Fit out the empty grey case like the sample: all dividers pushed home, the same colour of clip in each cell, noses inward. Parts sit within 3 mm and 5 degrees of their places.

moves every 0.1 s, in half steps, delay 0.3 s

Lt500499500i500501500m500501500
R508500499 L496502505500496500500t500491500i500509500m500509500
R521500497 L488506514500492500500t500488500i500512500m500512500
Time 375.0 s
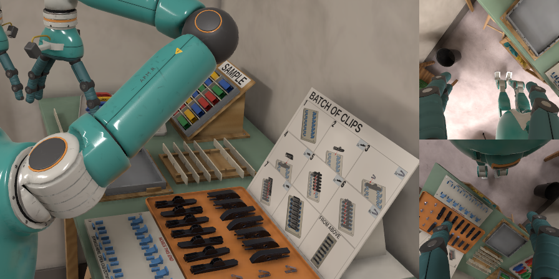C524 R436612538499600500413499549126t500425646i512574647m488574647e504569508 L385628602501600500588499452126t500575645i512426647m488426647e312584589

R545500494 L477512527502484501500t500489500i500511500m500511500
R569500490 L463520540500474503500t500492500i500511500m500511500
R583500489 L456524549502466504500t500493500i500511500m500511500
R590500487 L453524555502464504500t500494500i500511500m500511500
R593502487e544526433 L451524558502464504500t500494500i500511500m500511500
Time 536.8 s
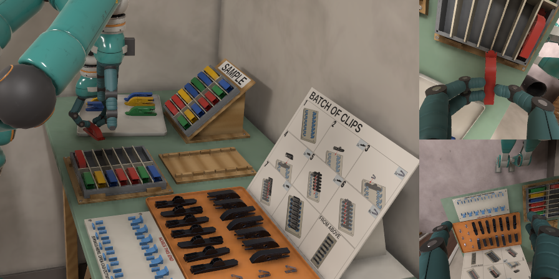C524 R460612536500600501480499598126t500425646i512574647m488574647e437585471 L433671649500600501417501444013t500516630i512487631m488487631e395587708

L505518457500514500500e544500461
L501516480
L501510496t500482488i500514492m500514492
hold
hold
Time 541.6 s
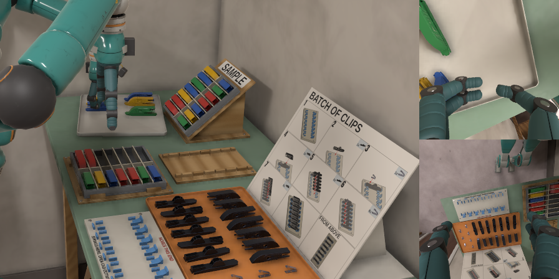C524 R460612535500600501480499598126t500425646i512574647m488574647e437585471 L430676706500600499475499403020t500519629i512482631m488482631e358597718

L496504591500466500500
L497506566503474500500
L497510537503486500500
L500508516
hold
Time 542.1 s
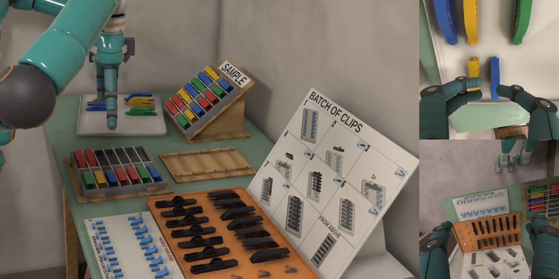C524 R460612535500600501480499598126t500425646i512574647m488574647e437585471 L428676735500600499512499401020t500519629i512482631m488482631e357597718

hold
hold
L500506500
L500514500
L500522500499500502500
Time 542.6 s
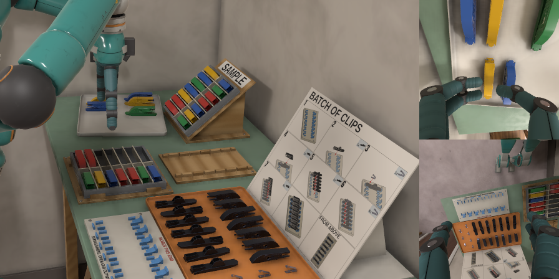C524 R460612535500600501480499598126t500425646i512574647m488574647e437585471 L428677740501600500518500402020t500519629i512482631m488482631e359597718

L499524502
L499520502
L500514500
hold
hold
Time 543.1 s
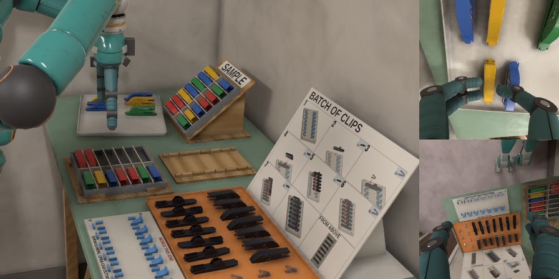C524 R460612535500600501480499598126t500425646i512574647m488574647e437585471 L427682740500600500518500402020t500519629i512482631m488482631e360598719

hold
Lt500495500i500506499m500506499
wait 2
Lt500499499i500502499m500502499
Lt500498498
Lt500497498i500503498m500503498
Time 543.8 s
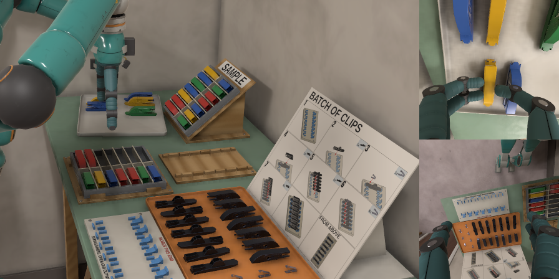C524 R460612535500600501480499598126t500425646i512574647m488574647e437585471 L428683740500600500518500402014t500517629i512485631m488485631e361598719

L500496500
L500488500i500503499m500503499
L500472497t500496498
L500456494502498501500i500504499m500504499
L503454479502490501500t500495498
L506464453500478500500
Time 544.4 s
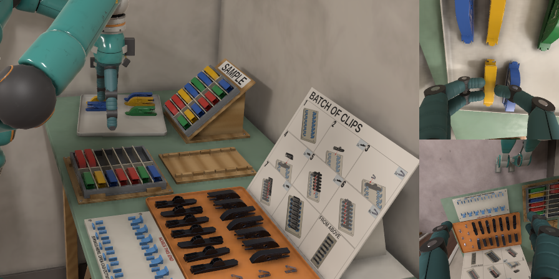C524 R460612535500600501480499598126t500425646i512574647m488574647e437585471 L427681740500600500518500402013t500516629i512486630m488486630e360598719

L510476427500468500500t500493497i500505498m500505498
L511490407500458500500
L513498393500452500500t500492496i500507497m500507497
L514500388500450500500
L512498390497448500500t500491494i500508496m500508496
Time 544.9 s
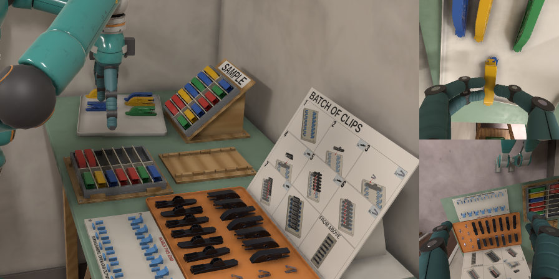C524 R460612535500600501480499598126t500425646i512574647m488574647e437585471 L429672727500600500536500407013t500516630i512486631m488486631e356597718

L512498390497448500500
L514500388500450500500
L512500390500450500500t500489493i500509496m500509496
L512498390498448499500e563488491
L514498388498448499500
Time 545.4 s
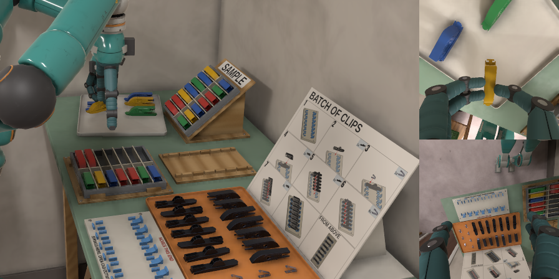C524 R460612535500600501480499598126t500425646i512574647m488574647e437585471 L433671697500600500574500433013t500516630i512486631m488486631e361596718

L515498390498448499500t500488492i500510495m500510495
L512500390497448500500
L512500390499448502500t500487491i500511494m500511494e595484465
L512498390500450500500e599480455
L514498391500450500500t500486491e598484447
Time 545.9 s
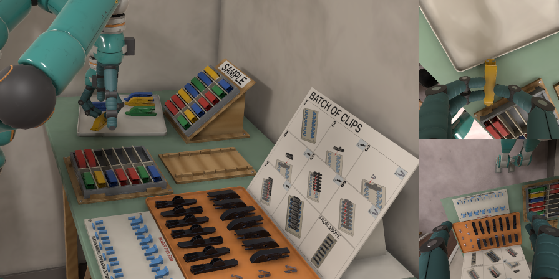C524 R460612535500600501480499598126t500425646i512574647m488574647e437585471 L437671667501600500597499475013t500516630i512486631m488486631e380593716

L513500393498450499500e594488438
L511506407498456499500t500485489i500512493m500512493e580490440
L510512430498466499500
L505518457499480502500
L501516483499492502500t500483488i500513492m500513492
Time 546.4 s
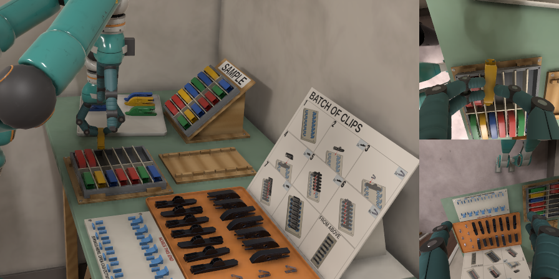C524 R460612535500600501480499598126t500425646i512574647m488574647e437585471 L440671637501600501598499520012t500516630i512486631m488486631e406589702

L500510497
L500504500
L500502500498500499500t500482487i500514492m500514492
hold
hold
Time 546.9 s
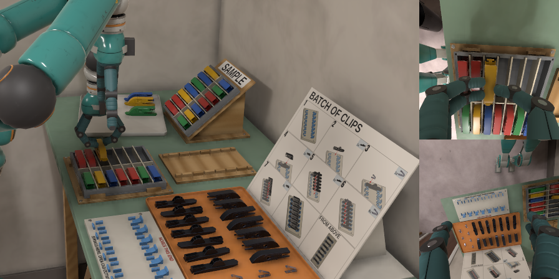C524 R460612536500600501480499598126t500425646i512574647m488574647e437585471 L441674629500600501594500533012t500516630i512486631m488486631e416590695

L500502500t500481486i500515491m500515491
L500504500
L502510501
L503514500
L501516498
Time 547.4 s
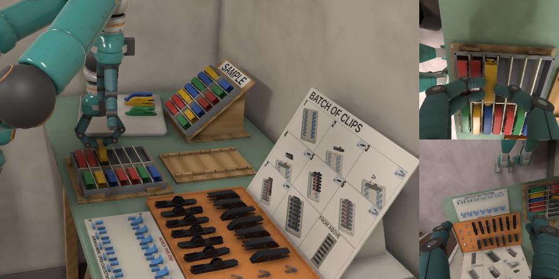C524 R460612535500600501480499598126t500425646i512574647m488574647e437585471 L441675629501600500594499533012t500516630i512486631m488486631e416590695

L500518500
L500514500
L500510500
hold
hold
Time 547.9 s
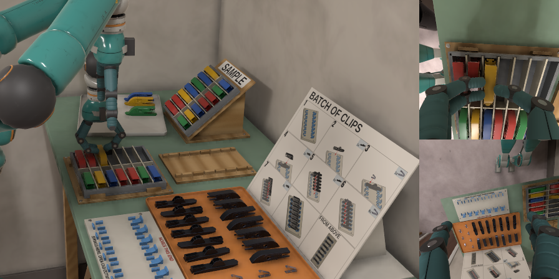C524 R460612535500600501480499598126t500425646i512574647m488574647e437585471 L441679629501600500594499533012t500516630i512486631m488486631e417592694

hold
Lt500490493i500508496m500508496
L500500500t500500499i500501500m500501500
Lt500502500i500499500m500499500
Lt500503500i500497500m500497500
Lt500504500i500495500m500495500
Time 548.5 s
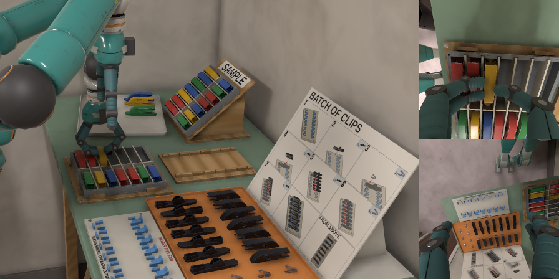C524 R460612535500600501480499598126t500425646i512574647m488574647e437585471 L441680629501600500594499533012t500516630i512486631m488486631e418593694

hold
Lt500501500
hold
L500498500i500500499m500500499
L500492500t500499499
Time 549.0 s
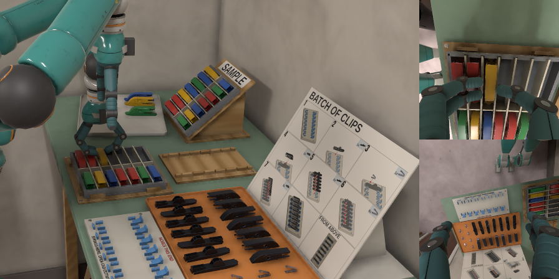C524 R460612535500600501480499598126t500425646i512574647m488574647e437585471 L441680629501600500594499533021t500520630i512482631m488482631e418593694

L498486509500504500500
L496484526500512500500
L492486553500526500500
L485490582500540500500e426496556
L481496599500550500500e408500561
L482498608500554500500e400508559
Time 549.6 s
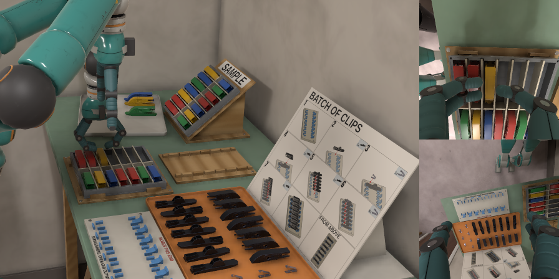C524 R460612535500600501480499598126t500425646i512574647m488574647e437585471 L441677631501600500596499529020t500519629i512482630m488482630e415592697

L479498611502558501500e395512552
L482498611502558501500e400510541
L480500609502558501500e402512532
L481498612500558500500e405510522
L479500611500558500500
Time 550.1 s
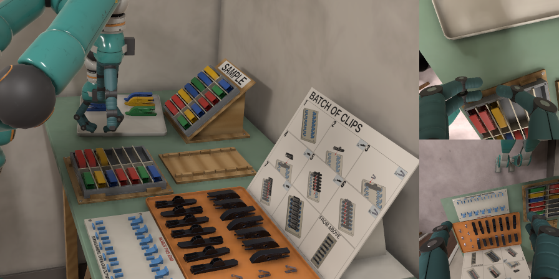C524 R460612535500600501480499598126t500425646i512574647m488574647e437585471 L436676658501600499599499484020t500519629i512482630m488482630e390593712

L482496611501558498500
L482498611503558500500
L482498611502558501500
L482498611502558501500
L481498612501558498500
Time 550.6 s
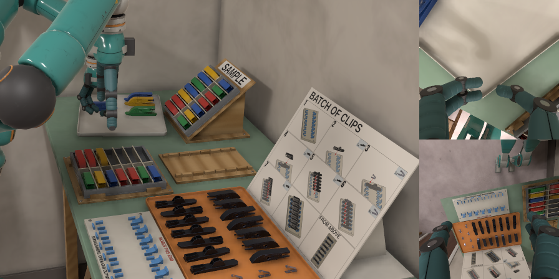C524 R460612535500600501480499598126t500425646i512574647m488574647e437585471 L431675688500600499576499436020t500519629i512482630m488482630e365596718

L483502604501554498500
L486504591502548501500
L488508566502536501500
L494510537501520498500
L497508516501508498500
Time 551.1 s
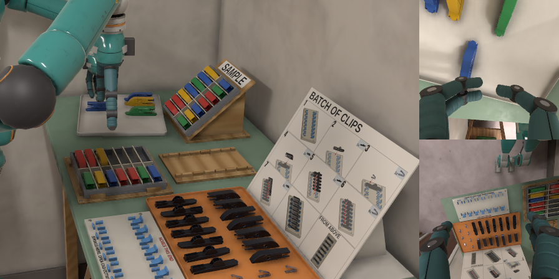C524 R460612535500600501480499598126t500425646i512574647m488574647e437585471 L425675718500600499534499406020t500519629i512482630m488482630e353597718

L499502504
hold
hold
hold
L503506500
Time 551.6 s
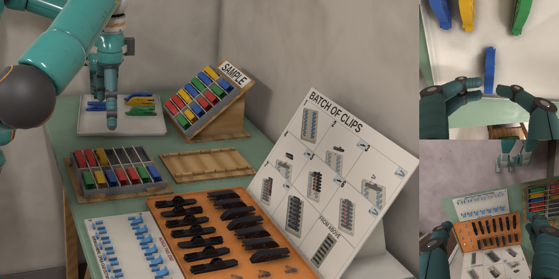C524 R460612535500600501480499598126t500425646i512574647m488574647e437585471 L424677728500600500516500401020t500519629i512482630m488482630e352597718

L506514500
L507522501499502502500
L507526501
L506522500
L503514500
hold
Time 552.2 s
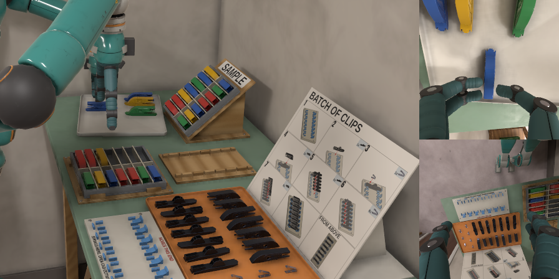C524 R460612535500600501480499598126t500425646i512574647m488574647e437585471 L425680729500600500516500401020t500519629i512482630m488482630e354597718

hold
hold
Lt500495500i500505500m500505500
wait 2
Lt500501500i500500499m500500499
Lt500498498i500502499m500502499
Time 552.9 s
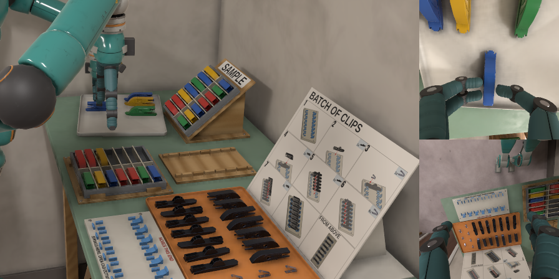C524 R460612535500600501480499598126t500425646i512574647m488574647e437585471 L425683729500600500516500401018t500518629i512483630m488483630e356597718

Lt500497498i500503499
L500496500
L500486500m500503499
L500472497i500504499m500504499
L501456493500502500500t500496498i500504498
L505454478502508501500
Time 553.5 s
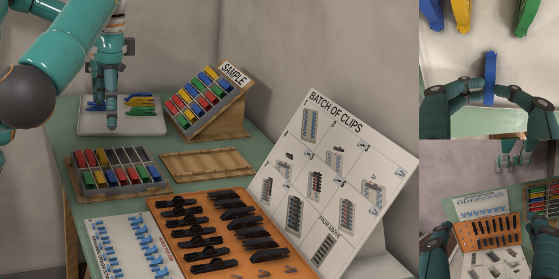C524 R460612535500600501480499598126t500425646i512574647m488574647e437585471 L425682729500600500516500401013t500516629i512486630m488486630e356597718

L512464455502518501500t500494497i500505498m500505498
L516478429500530500500
L521490408500540500500t500493496i500506497m500506497
L524496394500544500500
L525500390499546502500t500491496i500507497m500507497
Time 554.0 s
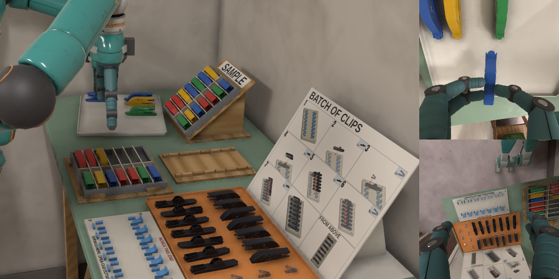C524 R460612535500600501480499598126t500425646i512574647m488574647e437585471 L427672721500600500506500400013t500516630i512486631m488486631e354596718

L527500391497546500500
L527498391498544499500t500490495i500508496m500508496e562490495
L524498392500544500500e572484490
L525498390500546500500t500489493i500509495
L524500392499546502500
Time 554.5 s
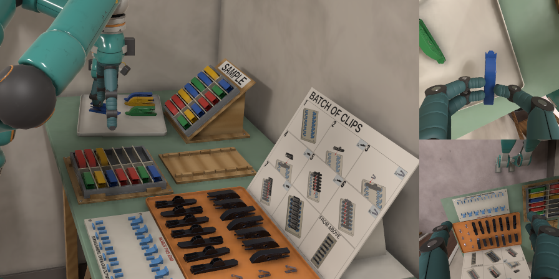C524 R460612535500600501480499598126t500425646i512574647m488574647e437585471 L434671692500600500465500407013t500516630i512486631m488486631e364596718

L525498393497544500500m500509495
L525500390497544500500t500488492i500510495m500510495e594484464
L525500390498546499500
L525498393498546499500
L524500394498544499500t500486491i500511494m500511494
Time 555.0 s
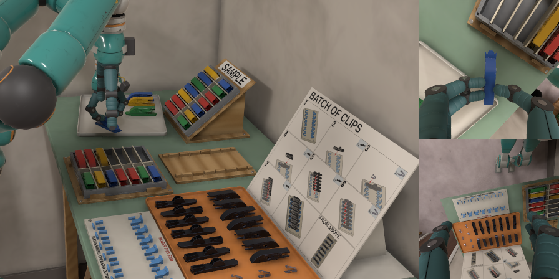C524 R460612536500600501480499598126t500425646i512574647m488574647e437585471 L441671663500600501429500430013t500516630i512486631m488486631e387593713

L521504408500538500500
L517512431500528500500e560498451
L509516458497516500500t500485489i500512493m500512493
L504516483498508499500
L500512497
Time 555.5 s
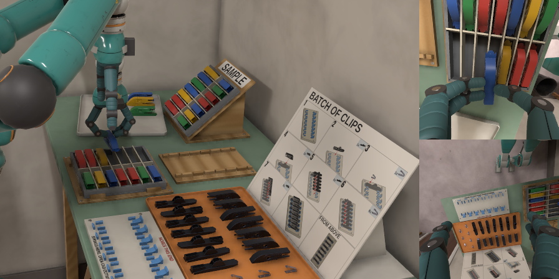C524 R460612535500600501480499598126t500425646i512574647m488574647e437585471 L447672635500600501407500463012t500516631i512486631m488486631e412591699

L500506500t500484489i500513493m500513493
hold
Lt500483488i500514492m500514492
hold
Lt500482487
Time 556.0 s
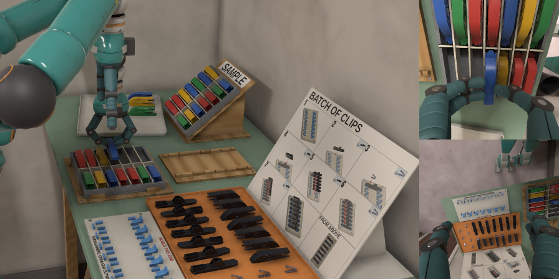C524 R460612535500600501480499598126t500425646i512574647m488574647e437585471 L448675631501600501405501468012t500516630i512486631m488486631e417592695

L499502502
L499508502t500481486i500515491m500515491
L500514500499500502500
L498516499
L500518500
L500516500
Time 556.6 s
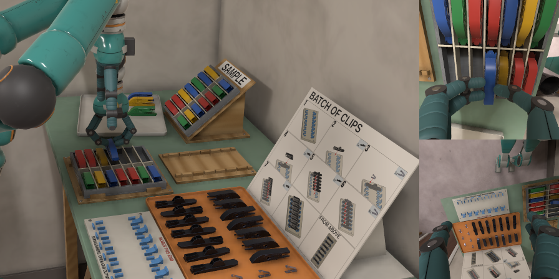C524 R460612535500600501480499598126t500425646i512574647m488574647e437585471 L448675632501600501405501468012t500516631i512486631m488486631e417592695

L500512500
L500506500
hold
hold
L500502500t500490493i500508496m500508496
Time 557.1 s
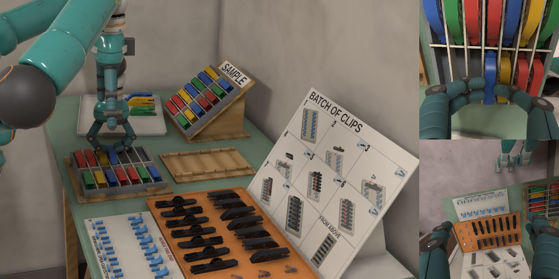C524 R460612535500600501480499598126t500425646i512574647m488574647e437585471 L448679631500600500405500468012t500516631i512486631m488486631e418595695

Lt500500499i500501500m500501500
L500500500t500502500i500499500m500499500
Lt500503500i500497500m500497500
Lt500504500i500495500m500495500
Li500496500m500496500
Lt500501500
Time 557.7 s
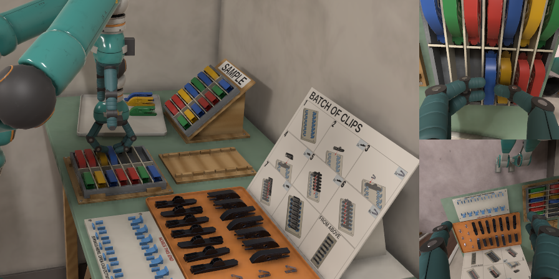C524 R460612535500600501480499598126t500425646i512574647m488574647e437585471 L448680631500600500405500468013t500517630i512486631m488486631e418595695

hold
L500498500t500499500
L500492500t500499499
L502488507500498500500
L503484521500492500500
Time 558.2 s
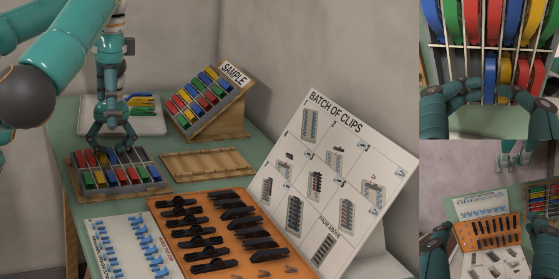C524 R460612535500600501480499598126t500425646i512574647m488574647e437585471 L448680631500600500405500468021t500520630i512482631m488482631e418595695

L506484545500480500500
L510490572500468500500
L512496591500460500500e442498543
L514498601500456500500e438498542
L515498602500454500500e438500539
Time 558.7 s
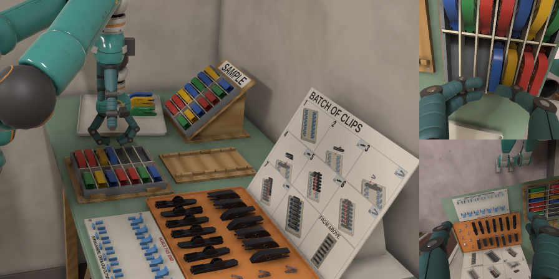C524 R460612535500600501480499598126t500425646i512574647m488574647e437585471 L449676638500600500409500458020t500519629i512482631m488482631e414594698

L516498605502454501500
L516498605502456501500
L515500602501456498500
L515500602501454498500
L515498602502454501500
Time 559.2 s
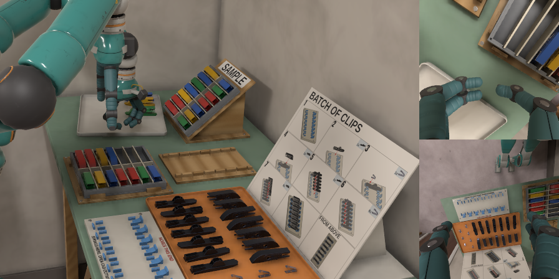C524 R460612535500600501480499598126t500425646i512574647m488574647e437585471 L453676666500600500434499425020t500519629i512482631m488482631e398594709

L517498604502456501500e481500507
L517498604501456498500
L516498605501454498500
L514500604500454500500
L515502594500458500500
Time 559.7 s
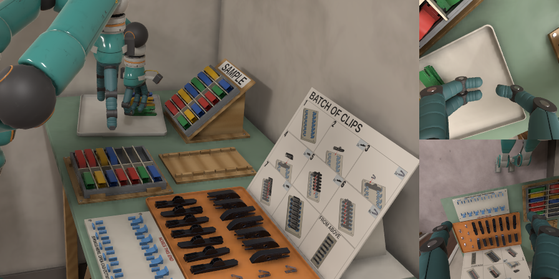C524 R460612535500600501480499598126t500425646i512574647m488574647e437585471 L457675695500600500472500404020t500519629i512482631m488482631e388596714

L511506583502464501500
L509508560503474500500
L506508534501486498500
L502506513501494498500
L502504504
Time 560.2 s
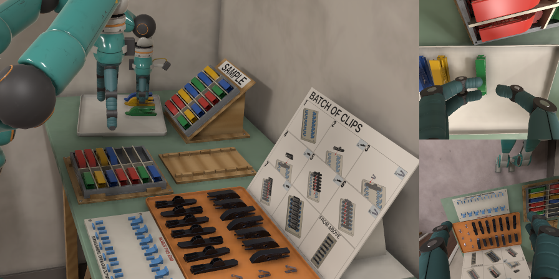C524 R460612535500600501480499598126t500425646i512574647m488574647e437585471 L460676720500600499510499401020t500519629i512482631m488482631e388598715

hold
L500500500
hold
L498504499
L498510499
L498518499499500502500
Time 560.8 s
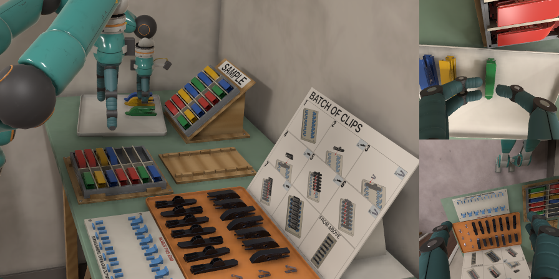C524 R460612535500600501480499598126t500425646i512574647m488574647e437585471 L461677723500600500514500401020t500519629i512482631m488482631e389599715

L500526497e511502496
L500524497
L501516498
L500508500
L500504500
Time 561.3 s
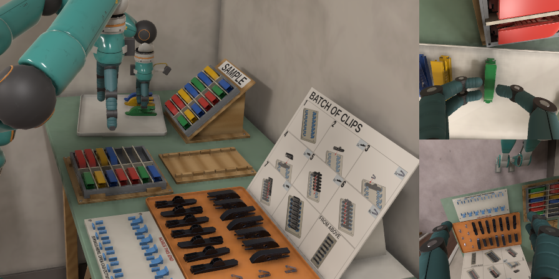C524 R460612535500600501480499598126t500425646i512574647m488574647e437585471 L461682723500600500514500401020t500519629i512482631m488482631e390600714

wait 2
Lt500496500i500505500m500505500
Lt500495500
Li500505500m500505500
Lt500499498i500503498m500502498
Lt500492494i500508495m500508495
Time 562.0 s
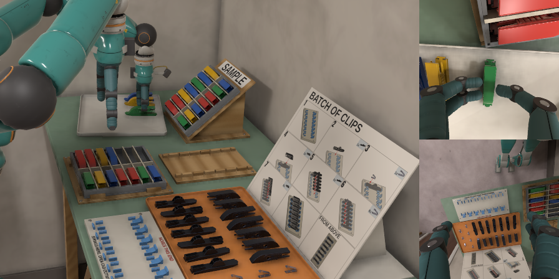C524 R460612535500600501480499598126t500425646i512574647m488574647e437585471 L461683723500600500514500401019t500518629i512483631m488482631e390600714

Lt500490493i500509494m500509494
Lt500492496i500506497m500506497
L499492502t500491495i500507497m500507497
L500480500t500490495i500508497m500508497
L500462494500498500500t500489494
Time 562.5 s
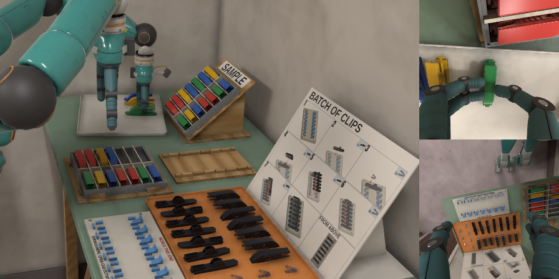C524 R460612535500600501480499598126t500425646i512574647m488574647e437585471 L461683722500600500514500401013t500516629i512486630m488486630e390600714

L498452487500494500500t500488493i500509496m500509496
L497458466502480501500
L496470436502464501500t500487492i500511495m500510495
L494482411500450500500
L492492396500440500500
